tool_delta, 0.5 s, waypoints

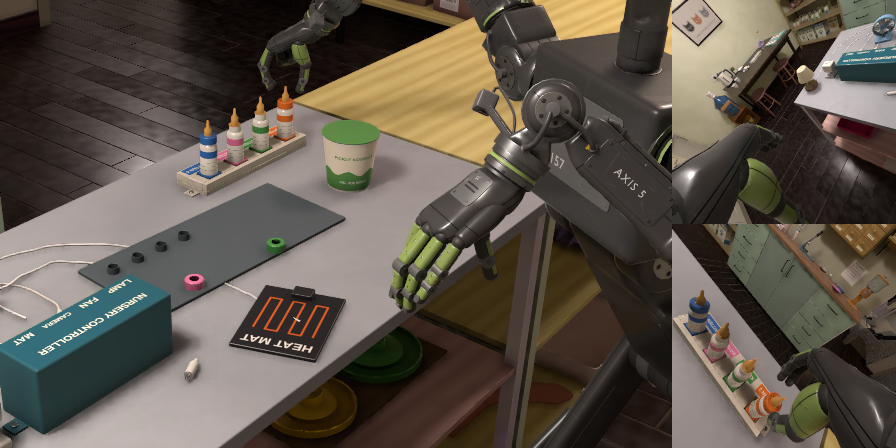R -69 839 2084, -1 100 0, -96 -1 29, 43, tips 13 18 124, 24 76 125, 6 76 126, -10 42 59, -22 41 53. L 147 654 1060, 0 100 0, 90 0 43, 96, tips 15 12 123, 21 -106 124, 4 -106 125, -13 -107 122, -28 -104 102. Base. Camera 1840, 2 48 88, 100 -4 0

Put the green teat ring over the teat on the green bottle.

R647447418500500457501t501500500i500501500m500501500r500498507l500499505 L499500500500500500500 B500500500
